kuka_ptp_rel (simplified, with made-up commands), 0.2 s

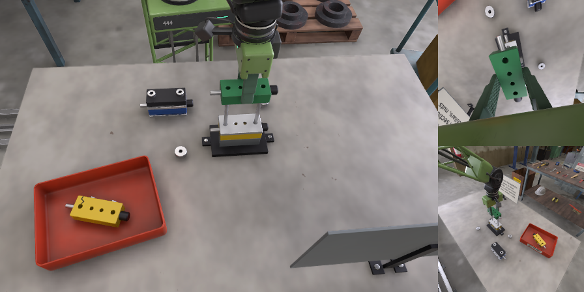R joints -3 26 98 0 56 -80, 810 42 180, 1 0 -100, -99 12 -1, 44. Torso joints 631. Base. Camera 1205 -108 638, -52 13 -85, 21 98 3

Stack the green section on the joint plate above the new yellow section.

PTP_REL {A1 0.00, A2 0.20, A3 0.22, A4 0.00, A5 -0.42, A6 0.00}
GRIP(33.9)
